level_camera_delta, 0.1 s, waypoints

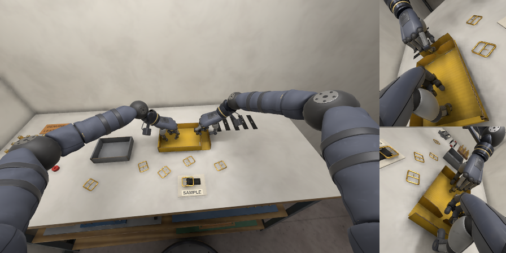R 78 550 477, -8 100 0, -99 -7 -10, 20, tips 17 24 104, 16 74 108, 6 44 74, -9 40 66, -21 39 60. L -93 563 467, 1 100 2, -97 1 -26, 17, tips 15 -26 124, 14 -72 126, 6 -44 74, -10 -40 66, -21 -39 60. Base. Head 0 46. Camera 580, 0 72 70, 100 0 0

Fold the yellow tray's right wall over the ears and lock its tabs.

R501510504499501501501t500499501i500500500m500500500r500500500l501500500 L501526501498500502507t501499500i499485500m500501499r500500500l500500500 B500500500 E500498
